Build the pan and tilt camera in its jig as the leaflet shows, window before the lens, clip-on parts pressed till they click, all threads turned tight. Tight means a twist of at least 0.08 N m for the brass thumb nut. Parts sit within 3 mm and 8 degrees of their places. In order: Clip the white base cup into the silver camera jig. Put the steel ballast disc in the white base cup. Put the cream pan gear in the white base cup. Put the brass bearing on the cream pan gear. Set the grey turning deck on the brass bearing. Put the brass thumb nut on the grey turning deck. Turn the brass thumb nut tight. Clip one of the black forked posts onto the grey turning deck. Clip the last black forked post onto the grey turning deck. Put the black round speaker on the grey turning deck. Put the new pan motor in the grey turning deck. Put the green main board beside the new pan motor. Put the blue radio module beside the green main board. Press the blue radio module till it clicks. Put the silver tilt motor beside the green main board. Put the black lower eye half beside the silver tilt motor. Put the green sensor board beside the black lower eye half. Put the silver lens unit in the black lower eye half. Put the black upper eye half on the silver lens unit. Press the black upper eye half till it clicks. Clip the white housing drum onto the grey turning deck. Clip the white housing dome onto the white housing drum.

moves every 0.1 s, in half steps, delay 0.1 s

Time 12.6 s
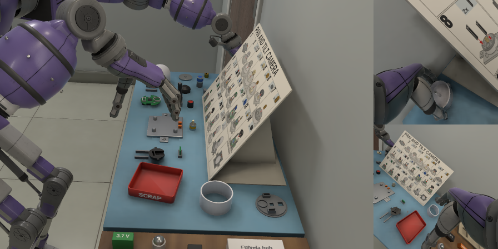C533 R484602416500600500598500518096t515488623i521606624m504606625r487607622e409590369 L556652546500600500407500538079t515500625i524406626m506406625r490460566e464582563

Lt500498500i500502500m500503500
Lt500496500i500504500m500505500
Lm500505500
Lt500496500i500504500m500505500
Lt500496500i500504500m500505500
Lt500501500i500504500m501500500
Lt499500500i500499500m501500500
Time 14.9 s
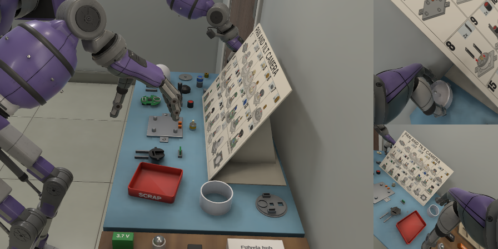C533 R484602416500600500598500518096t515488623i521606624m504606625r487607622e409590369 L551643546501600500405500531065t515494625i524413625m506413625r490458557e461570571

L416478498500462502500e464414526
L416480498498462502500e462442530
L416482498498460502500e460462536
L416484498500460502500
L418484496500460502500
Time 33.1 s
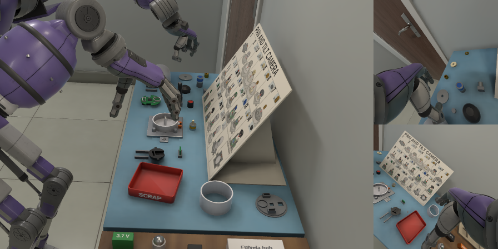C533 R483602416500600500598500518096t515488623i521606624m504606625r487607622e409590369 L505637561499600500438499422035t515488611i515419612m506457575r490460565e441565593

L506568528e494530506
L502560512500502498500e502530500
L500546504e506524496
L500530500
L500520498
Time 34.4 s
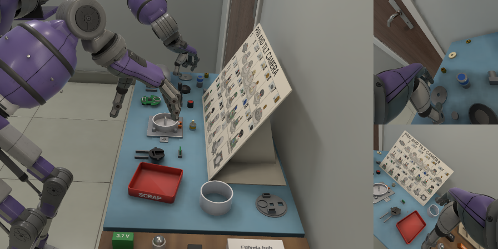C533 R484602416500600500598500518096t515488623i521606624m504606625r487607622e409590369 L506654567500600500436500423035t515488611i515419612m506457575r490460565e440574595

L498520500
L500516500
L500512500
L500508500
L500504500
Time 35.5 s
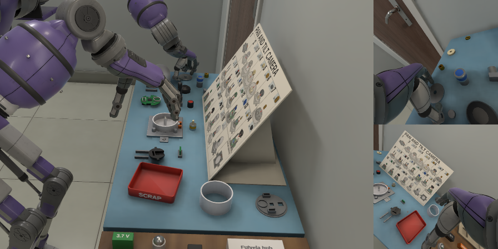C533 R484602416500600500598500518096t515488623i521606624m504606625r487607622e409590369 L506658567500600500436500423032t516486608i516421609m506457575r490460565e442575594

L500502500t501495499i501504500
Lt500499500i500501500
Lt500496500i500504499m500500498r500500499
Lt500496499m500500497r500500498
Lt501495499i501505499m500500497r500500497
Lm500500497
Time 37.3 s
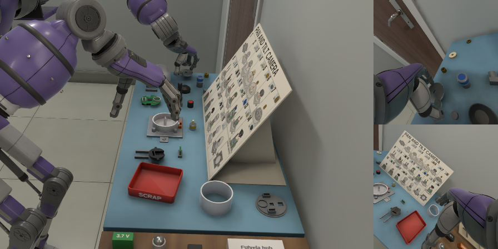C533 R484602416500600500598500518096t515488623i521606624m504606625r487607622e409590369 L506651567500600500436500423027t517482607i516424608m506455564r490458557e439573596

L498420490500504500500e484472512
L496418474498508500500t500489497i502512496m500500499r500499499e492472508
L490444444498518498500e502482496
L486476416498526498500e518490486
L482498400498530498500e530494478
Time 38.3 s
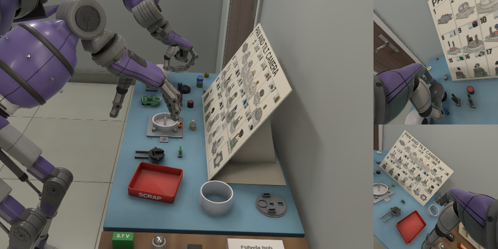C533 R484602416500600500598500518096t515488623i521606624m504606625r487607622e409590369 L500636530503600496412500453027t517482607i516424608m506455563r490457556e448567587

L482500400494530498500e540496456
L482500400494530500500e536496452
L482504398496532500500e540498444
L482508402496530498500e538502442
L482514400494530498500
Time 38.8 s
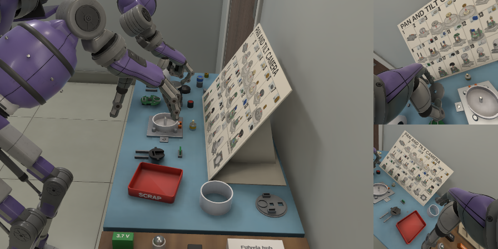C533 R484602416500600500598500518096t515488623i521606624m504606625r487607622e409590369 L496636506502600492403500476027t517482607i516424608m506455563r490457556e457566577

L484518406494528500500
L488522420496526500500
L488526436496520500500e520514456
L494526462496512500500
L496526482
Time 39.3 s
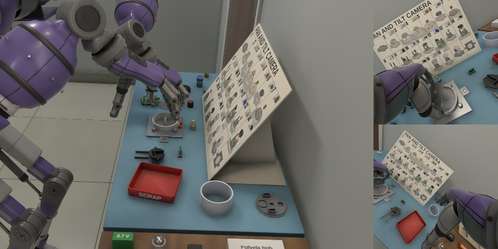C533 R484602416500600500598500518096t515488623i521606624m504606625r487607622e410591369 L492642485500599488400500498027t517482607i516424608m506455563r490457556e465569563

L498524496
L500514500
L500508500
hold
L500500500
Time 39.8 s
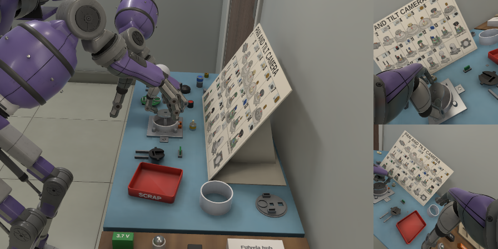C533 R484602416500600500598500518096t515488623i521606624m504606625r487607622e409590369 L492646484500599487400500499027t517482607i516424608m506455563r490457556e465572561

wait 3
Lt499489497
hold
hold
L500500500502500500500
L500500500508500500500
L500502500510500502500
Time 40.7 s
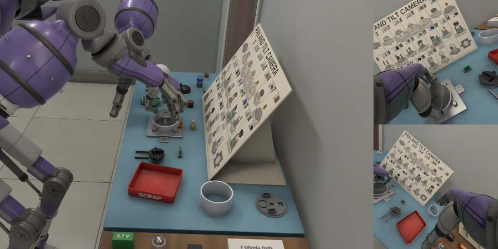C533 R484602416500600500598500518096t515488623i521606624m504606625r487607622e409590369 L492646484500599488400500499027t516482607i516424608m506455563r490457556e466572560

L500502500512500502500
L500504500512500502500
L500502500512500502500
L500504500508500502500
L500508500
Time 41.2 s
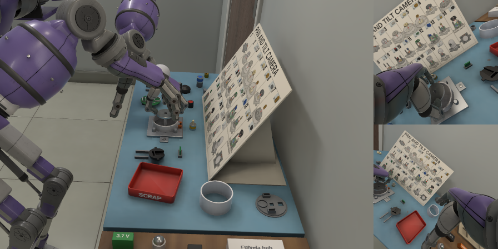C533 R484602416500600500598500518096t515488623i521606624m504606625r487607622e409590369 L492647484498600498400498499027t516482607i516424608m506455563r490457556e467571556

L500512502502500500500
L500512500
L500510500
L500510500e500502498
L500510500e500502498
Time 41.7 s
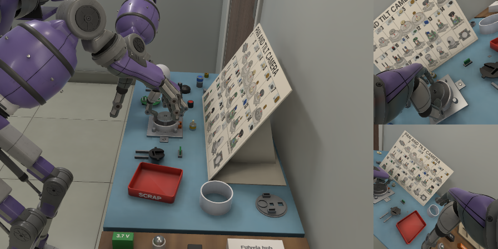C533 R484602416500600500598500518096t515488623i521606624m504606625r487607622e409590369 L492650484498600500400498499027t516482607i516424608m506455563r490457556e468573555

L500512500e502500494
L500512500e502502496
Le500504500
L500498500
hold
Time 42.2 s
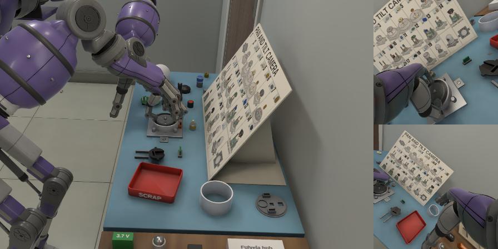C533 R484602416500600500598500518096t515488623i521606624m504606625r487607622e409590369 L492652484498600500400498498027t516482607i516424608m506455563r490457556e468573554

hold
Lt500494498i501506498
Lt501500500i500501500
Lt500501500i500499500
Lt499502501i500498500
Lt499505503i499495503m500501503r500501502
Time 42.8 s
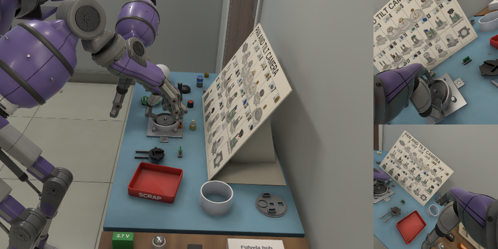C533 R484602416500600500598500518096t515488623i521606624m504606625r487607622e409590369 L492652484498600500400498499028t517482607i516424608m506455563r490457556e468573554

Lt499505504i499495504m500501504r500502504
Lt499505503i499494504
Lt499507503i499493504m500500502
Lt499508502i499491503
Lt498509502i498490503
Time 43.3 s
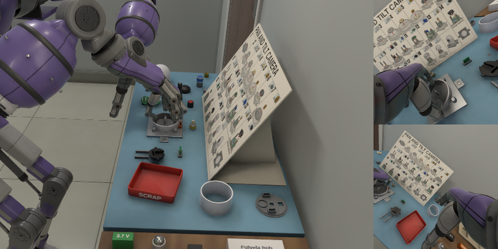C533 R483602416500600500598500518096t515488623i521606624m504606625r487607622e409590369 L492651484498600499400498499028t516483611i516424611m506456567r490459560e468573554

L500502502t498510501i498489502
L500494502t498511501i498488502
L500478502t498512501i499487501
L500452502t498513501i499486501
L506442518t500501500i500497500m500500501r500500501e490460528
L518444546t501495499i501505499m500500504r500501503e480460550
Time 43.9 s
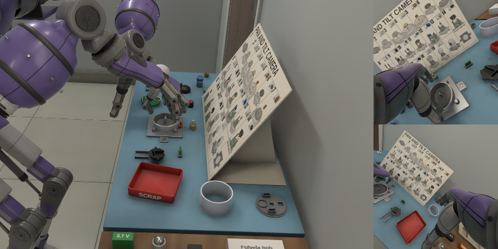C533 R484602416500600500598500518096t515488623i521606624m504606625r487607622e409590369 L492643485498600500400498499046t514494612i515411613m506456568r490459560e467568557

L528456576500498500500t501494499i501507499m500500505r500501504e468472574
L532466594i500505499m500500504r500501504e458484590
L534476598500498500500m500500503r500500503e450488590
L536490604e448496582
L536496604500498500500
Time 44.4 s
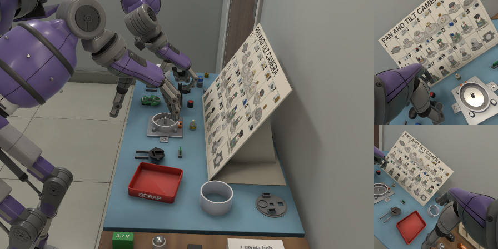C533 R484602416500600500598500518096t515488623i521606624m504606625r487607622e409590369 L499635506498600499400498497036t515488611i515418612m506456574r490460565e459564574

L536498602500496500500
L536502604
L536500602502498498500e446508554
L538502604502498498500e450506546
L540506600e458508536
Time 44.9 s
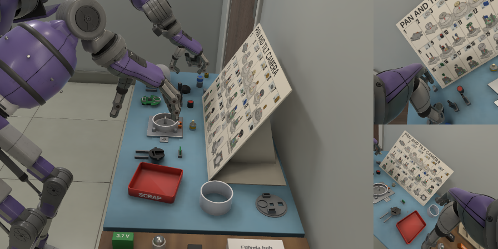C533 R484602416500600500598500518096t515488623i521606624m504606625r487607622e409590369 L509635535499600500400499495036t515488612i515418612m506456574r490460566e442566593

L550514592500496500500e476510520
L566518582e498508502
L578520568500498498500e516504490
L584520566500498498500
L586524566500496498500
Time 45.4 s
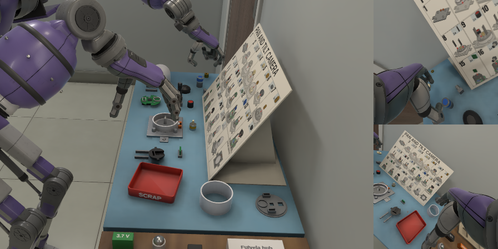C533 R484602416500600500598500518096t515488623i521606624m504606625r487607622e409590369 L526640556499600500400499493036t515488611i515418612m506456574r490460566e442568593

L584528566
L574534556
L558536542502498498500
L538536526
L518534512
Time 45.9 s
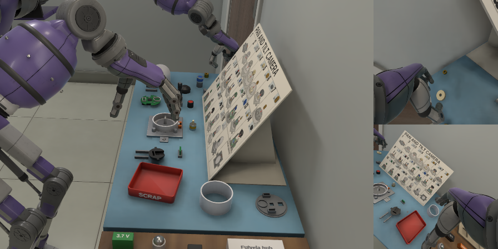C533 R484602416500600500598500518096t515488623i521606624m504606625r487607622e409590369 L542647569499600500400499491036t515488611i515418612m506456574r490460566e450572586

L506530502
L502522498
L500514498
hold
hold
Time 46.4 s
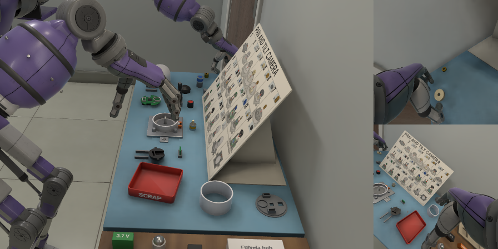C533 R484602416500600500598500518096t515488623i521606624m504606625r487607622e409590369 L544653570500600500400500491036t515488611i515418612m506456574r490460566e452576583

hold
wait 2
L500512500t501495495i501505495
L500524500e506506492
L500528500t501496496i501504497e504508492
L502520500498500498500t500497499i500501500e504506494
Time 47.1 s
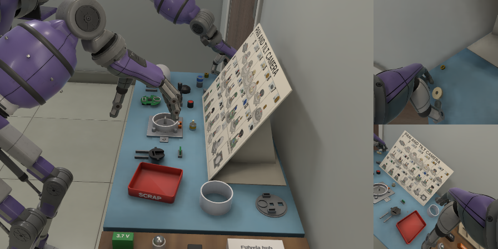C533 R484602416500600500598500518096t515488623i521606624m504606625r487607622e409590369 L544657570500600500400500491028t516483607i516423608m506456574r490460566e453578582

L500514500t500497499i500503499m500500499
L500510500t500498500i500502500m500501500
Lt500498500i500503499m500500499
L500502500t501494499i501506498m500500497r500500498
Lt500499500i500502500m500500501r500500501
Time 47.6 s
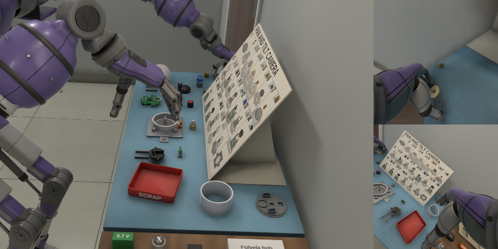C533 R484602416500600500598500518096t515488623i521606624m504606625r487607622e409590369 L544659569500600499400500491022t516479606i517428607m506456573r490460565e453578582

Lt500501500i499498501r500500501
Lt500501501i500501502m500500502
Lt501497500i501505500
Lt501495500
Li501505500
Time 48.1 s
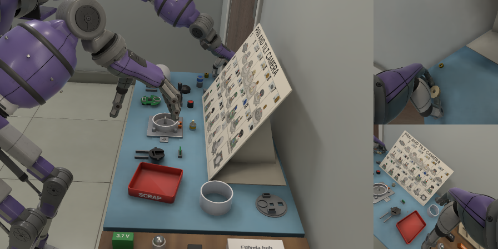C533 R484602416500600500598500518096t515488623i521606624m504606625r487607622e409590369 L544659569500600499400500491018t517477606i517431608m506457574r490460566e453578582

Lt500497500i500505500
Lt500502500i500501500
Lt500499499i500502499m500500498r500500499
Lt501496498i501504497m500500497r500500497
Lt501494498i501505497m500500497
Lt500493498i501507497m500500497r500500497
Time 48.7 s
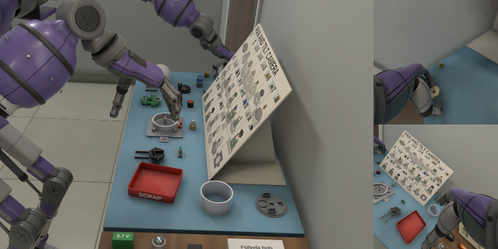C533 R484602416500600500598500518096t515488623i521606624m504606625r487607622e409590369 L544659569500600499400500491014t517475606i518434607m506457572r490460565e453578582

Li501508498m500500497r500500497
Lt500495498i501507498m500500497r500500497
Lt500498499i501505499m500500497r500500497
Lm500500497r500499497
L500498502t499498499m500500497
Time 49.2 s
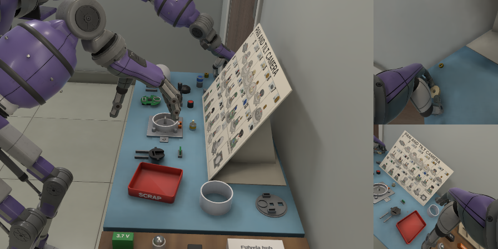C533 R484602416500600500598500518096t515488623i521606624m504606625r487607622e409590369 L544659569500600499400500491014t518474606i517434608m506456568r490460560e453578582

L500494500m500499498r500499499
L500488500
L500484500
L500478500
L498470498
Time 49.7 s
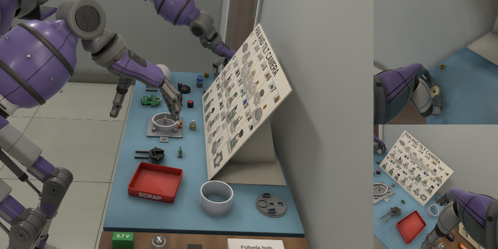C533 R484602416500600500598500518096t515488623i521606624m504606625r487607622e409590369 L544657570500600499400500491014t517474607i518434608m506456565r490458558e453577582

L492454494i501505498r500499499
L480442486t500497499m500500499
L458444466i501506497
L436458448500502500500r500500499
L424470440t500496498i501507497e462478536
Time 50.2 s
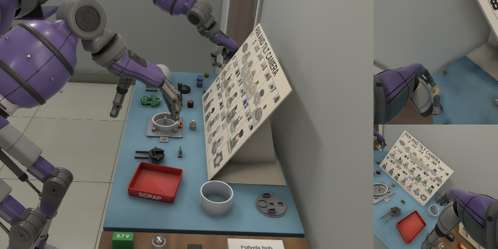C533 R484602416500600500598500518096t515488623i521606624m504606625r487607622e409590369 L540645566501600499400501491014t517474607i518434608m506456564r490457557e448572588

L420476438500502502500t500495498m500499499e466482530
L418480436500504502500t500494497i501508496r500499499
L420482436t500493497i501509496
L428484430500502502500
L436484422500502502500
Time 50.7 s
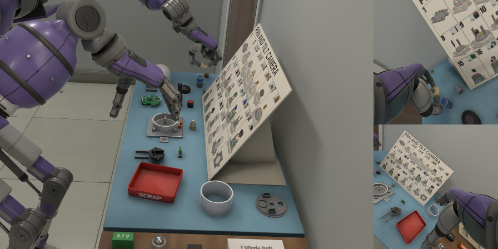C533 R484602416500600500598500518096t515488623i521606624m504606625r487607622e409590369 L518638548501600500400501493014t517474607i517434608m506455563r490457556e439568596

L450488412e526484476
L460494404500504502500
L466498402
L466500404500502502500
L466500402500502502500e554488440
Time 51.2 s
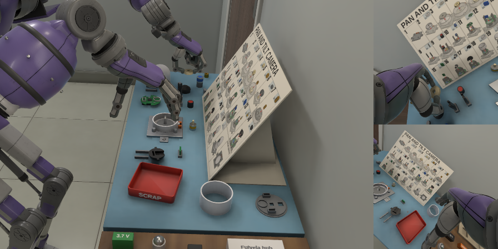C533 R484602416500600500598500518096t515488623i521606624m504606625r487607622e409590369 L507636528501600500400501495014t517474607i517434608m506455563r490456556e446566590

L466502402500504502500e554488432
L466506400e554492426
L466510400e554502420
L466516404500502500500e548504414
L466522406
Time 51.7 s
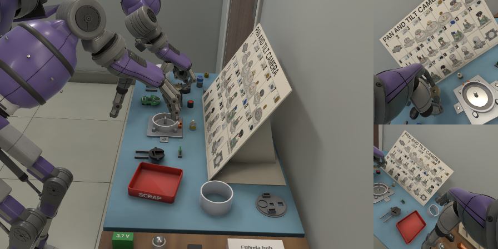C533 R484602416500600500598500518096t515488623i521606624m504606625r487607622e409590369 L497637500500600500400500497014t517474607i517434608m506455563r490456556e462564567

L472526422500502500500
L480526440
L490528468
L494528488t499496498i501507497
L498524498t500498499i501505498
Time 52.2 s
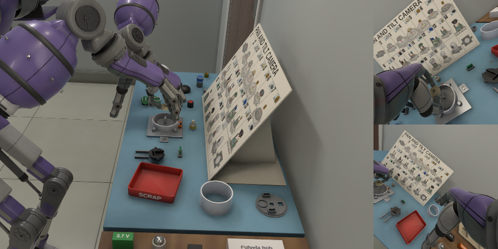C533 R484602416500600500598500518096t515488623i521606624m504606625r487607622e409590369 L492643484500600500400500498014t517474607i517434608m506455563r490456556e467569555

L500516500m500501501r500501501
Lr500501502
L500502500t499498499m500501502
hold
hold
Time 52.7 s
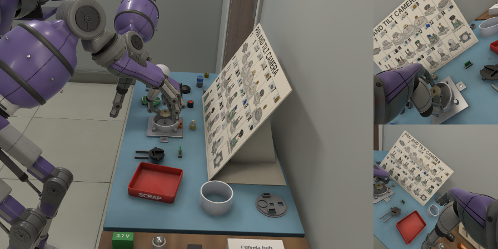C533 R484602416500600500598500518096t515488623i521606624m504606625r487607622e409590369 L492647484500600500400500498014t517474607i517434608m506456564r490457557e468571554

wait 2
Lm500500499
Lr500500499
Lt500497498i501506497m500499499
hold
Lm500499499
L500502500504500502500
L500502498510500504500r500499499e504490482
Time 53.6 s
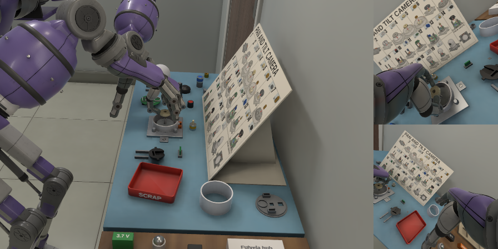C533 R484602416500600500598500518096t515488623i521606624m504606625r487607622e409590369 L492647484500600500400500498014t517474607i517434608m506455564r490457557e468571554

L502504496512500506500
L500504496512502506500
L500510500
L500510500502500502500
L500512500
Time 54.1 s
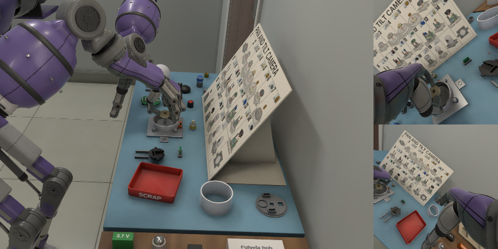C533 R484602416500600500598500518096t515488623i521606624m504606625r487607622e409590369 L492648484496600509400496499014t517474607i517434608m506455563r490457556e469570550

L500512500
L500512500
L500510500
L500508500
Li501506498
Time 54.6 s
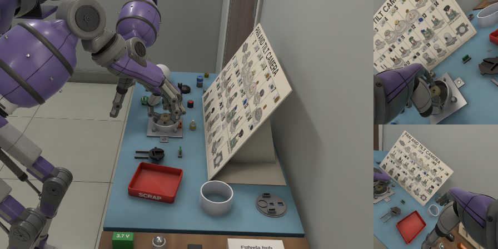C533 R484602416500600500598500518096t515488623i521606624m504606625r487607622e409590369 L492651484495600508400495499014t517474606i517434608m506455563r490456556e469572549

Lt500499499i501505498r500501501
Lm500501501
Li501504499
Lt500499500i500501500m500500501r500499500
Lt500501500i500499500m500499499r500499499
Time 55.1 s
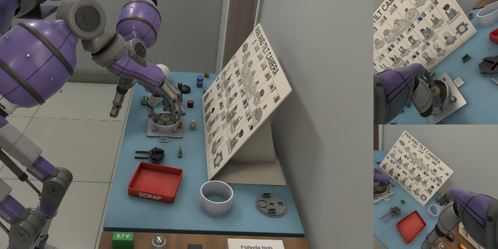C533 R484602416500600500598500518096t515488623i521606624m504606625r487607622e409590369 L492651484495600508400495499014t517474606i518434608m506455564r490457557e469572549

L500498500t500502500
Lt500502500i500498500
Lt499503500i499497500
Lt500503500i499495500m500501505r500502504
Lm500500506r500501505
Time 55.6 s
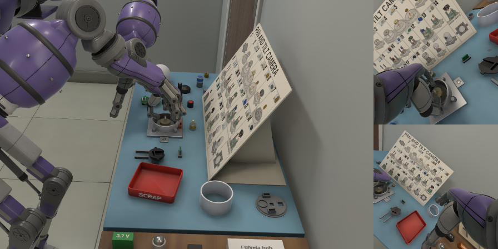C533 R484602416500600500598500518096t515488623i521606624m504606625r487607622e409590369 L492651484495600508400495499019t516477606i517430608m506455563r490457556e469572549

Lm500500506r500501505
Lm500501505r500501505
Lm500501504r500501505
Lm500501504r500501504
hold
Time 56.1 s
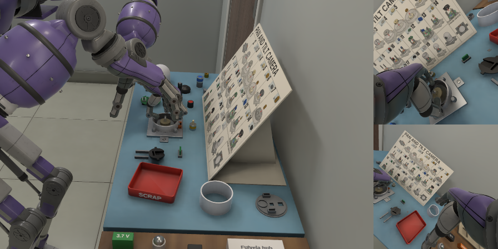C533 R484602416500600500598500518096t515488623i521606624m504606625r487607622e409590369 L492651484495600508400495499022t517478606i517427608m506456572r490459564e469572549

L500494500
L500486500
L500472500e500476498
L500460500
L498460500
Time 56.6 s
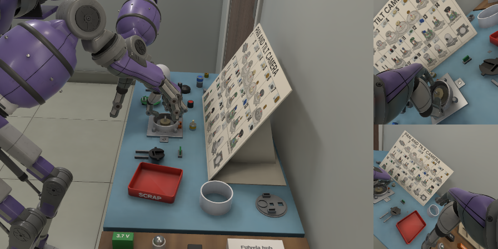C533 R484602416500600500598500518096t515488623i521606624m504606625r487607622e409590369 L492648484495600508400496498022t517478606i517427608m506456574r490459566e469570550

L500464500
L500482500
hold
hold
hold
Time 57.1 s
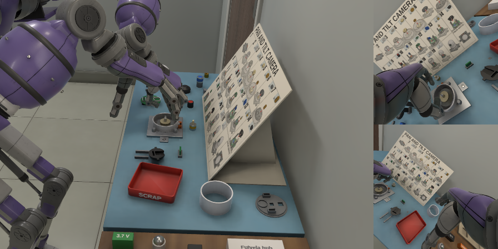C533 R484602416500600500598500518096t515488623i521606624m504606625r487607622e410591369 L492642484495600508400495499022t517478606i517427608m506456574r490459566e468566551

R496502494 L498490502500502500500t500497500i500503500
R492504486500498500500 L498480506500506500500t500498500i500502499
R484510472500494500500 L494474514500514500500t500496499i501504498m500500498r500500499
R478516460500490500500 L490476522498522500500t500498500i500503500m500500501r500501500
R468526440500488500500 L490476530496530500500t500499500i500502500m500500499
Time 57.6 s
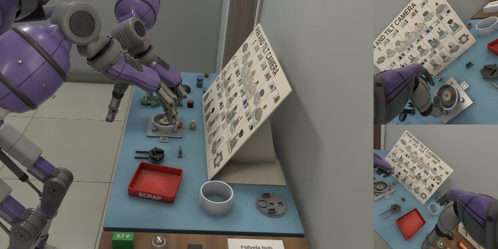C533 R481604412500600500598500521096t515488623i521606624m504606625r487607622e406591368 L491638486496600509400495505017t517475606i517431607m506456573r490459565e467564554

R460530428500486500500 L488478536496536500500i500501501m500500501r500500501e470486570
R456532420500484502500 L486478538496538500500i500502500e464484572
R456530420500484500500 L486478538496538500500t501496499i501505499m500500498r500499498
R456534420500484500500 L486480540498536502500t500499500i500499500m500500501r499500500
R458530422500484500500 L486476540498536500500m500500501r500500501
